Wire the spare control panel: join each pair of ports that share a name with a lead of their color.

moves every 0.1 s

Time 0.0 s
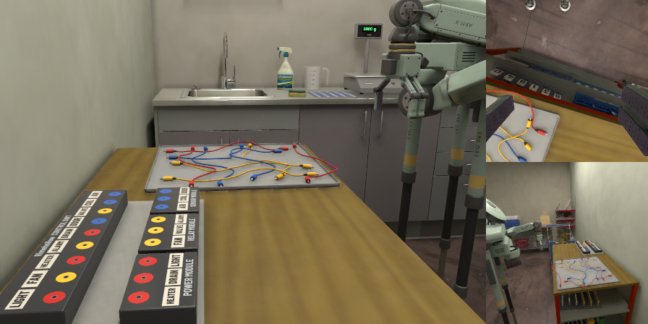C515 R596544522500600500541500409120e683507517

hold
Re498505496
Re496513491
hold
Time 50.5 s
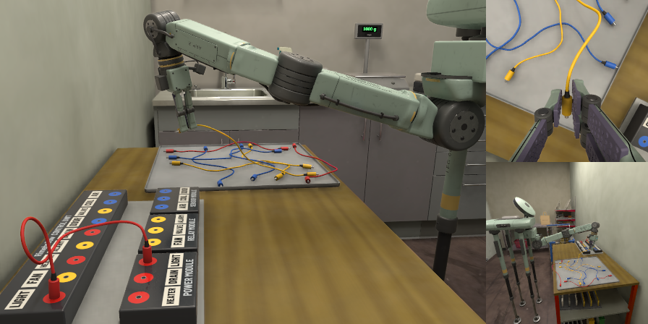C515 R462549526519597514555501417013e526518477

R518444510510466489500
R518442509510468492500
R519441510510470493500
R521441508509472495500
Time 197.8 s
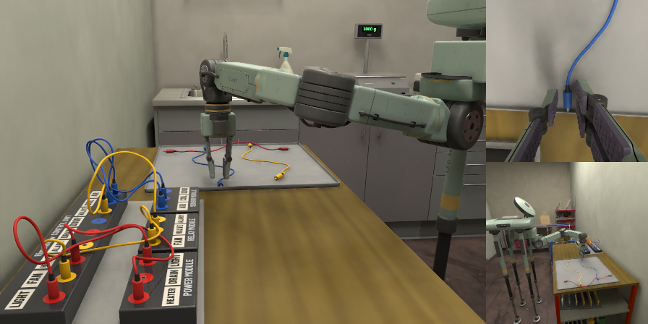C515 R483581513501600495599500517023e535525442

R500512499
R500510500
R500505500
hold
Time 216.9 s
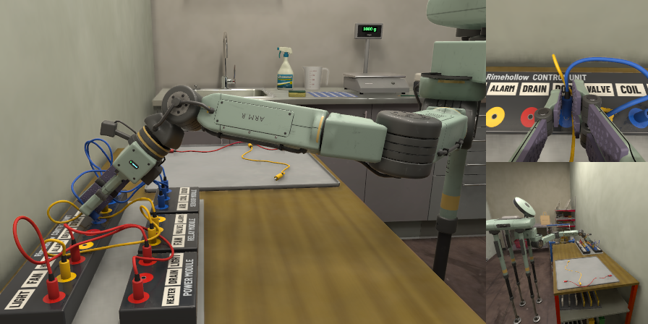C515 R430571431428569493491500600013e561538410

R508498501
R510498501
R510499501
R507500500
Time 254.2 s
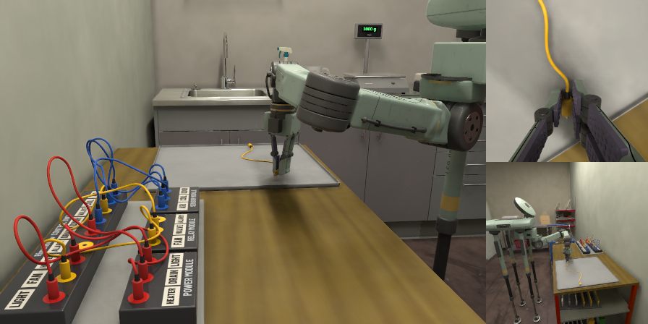C515 R524580528498600498582500443012e536526440

R493454513506498496500
R491444516508496495500
R490440518508493495500
R489438520509491495500
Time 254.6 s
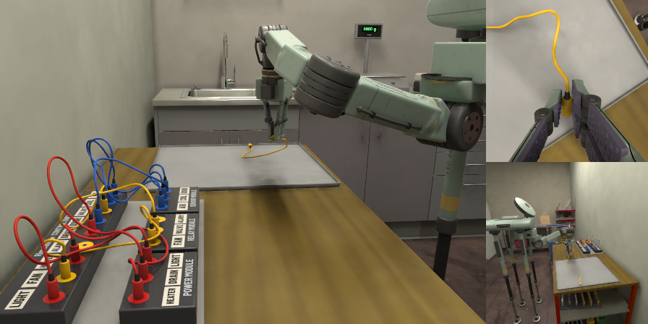C515 R520556535506599509586500449012e536519443

R489439521509489496500
R489439521509488496500
R489438522508488496500
R488438522509488497500
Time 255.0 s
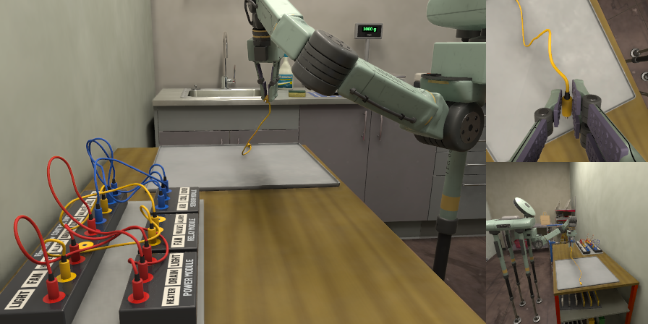C515 R515530544509597523593500464012e536510451

R488438520509488497500
R489440512509487498500
R491441502510486498500
R495450484509486499500
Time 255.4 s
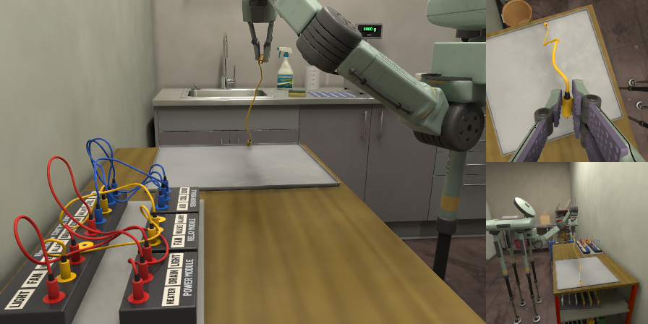C515 R511505547507593537598500482012e539499457

R499461466508486499500
R503475450506487500500
R506486440505488500500
R507493437503489500500
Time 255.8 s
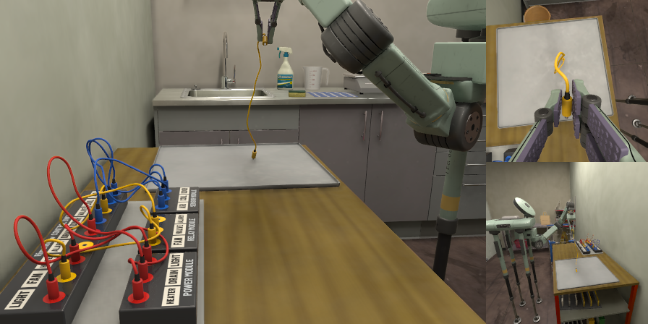C515 R513495526499589546600501501012e547498441

R508497436502491499500
R509498434502491499500
R509498435503491500500
R509499434502491500500
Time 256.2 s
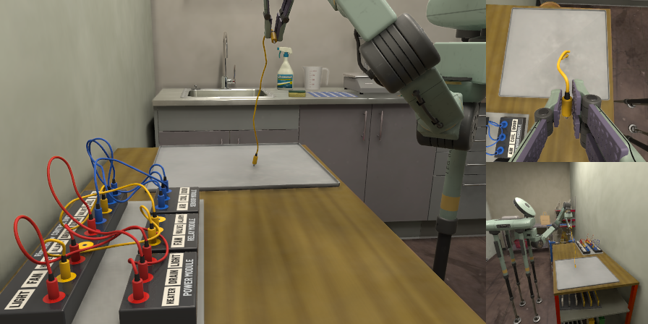C515 R516493498492586550599501515012e560505422

R509499435502491500500
R509498434502490500500e544506469
R509498434502490500500e548502473
R509498435502491500500e549499478
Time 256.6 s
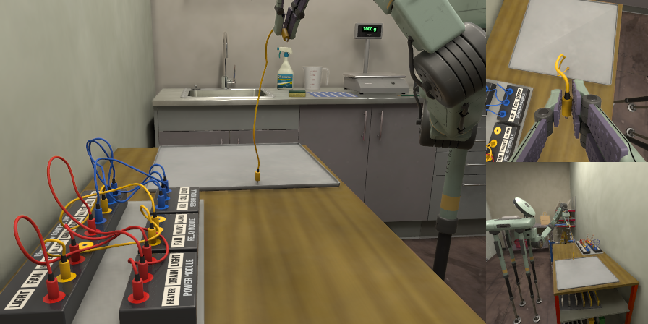C515 R520492470484585551596500529012e577509409

R508498435502491500500e545501483
R508497435502491501500e544497488
R509498436502491501500e537501491
R509501437502490501500e536499493
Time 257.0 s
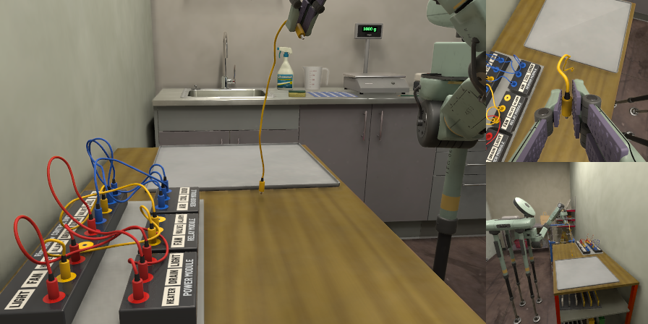C515 R523491443476582552591500541012e595509403

R507506437502490501500e533500495
R507512437502490501500e530504495
R507520436501490501500e528506495
R505527440501491501500e524510495
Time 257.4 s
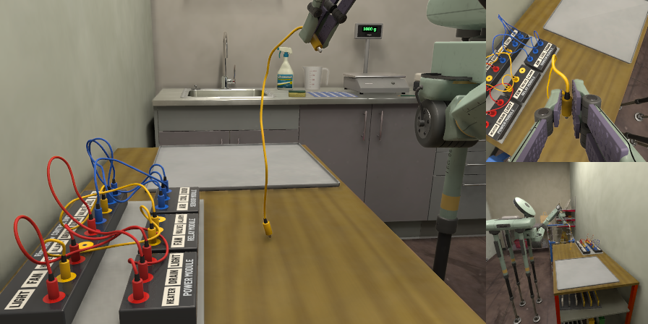C515 R526498416468580550584500554012e608510400

R503532444501491501500e522509496
R495536452500490501500e519511497
R487538463500489501500
R474539484501490501500
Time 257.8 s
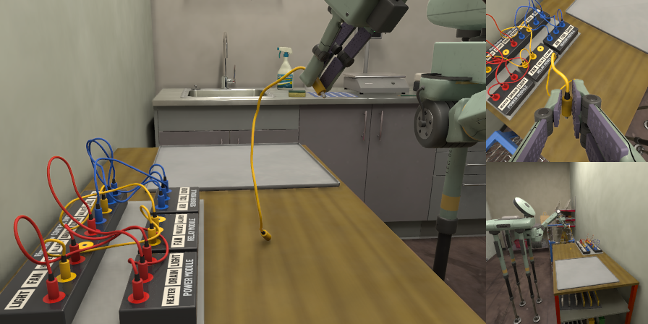C515 R523513398460579547576500565012e615516398

R462538502501490501500
R454535518500490501500
R451531528500491502500
R450529533501491502500
